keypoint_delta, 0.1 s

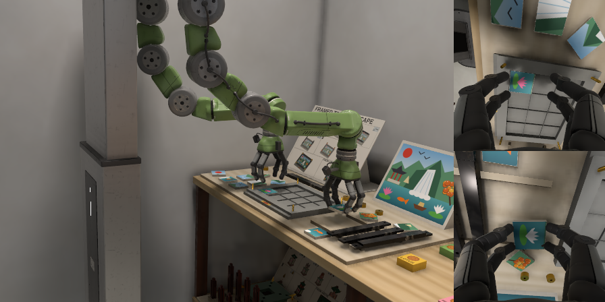R 369 516 1532, 0 100 1, -58 0 81, 50, tips 18 -32 146, 18 34 146, -18 33 146, -18 -33 146. L 165 502 1794, 1 100 0, 82 0 58, 66, tips 18 41 146, 18 -41 146, -18 -41 146, -18 41 146. Base. Camera 581, 1 22 97, 100 -3 0

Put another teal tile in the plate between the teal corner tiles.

R476477517475499502524500494t500507498i500488498m500489498r500510498 L463490538477501518524501484t500499500i500500500m500500500r500500500 B500500500
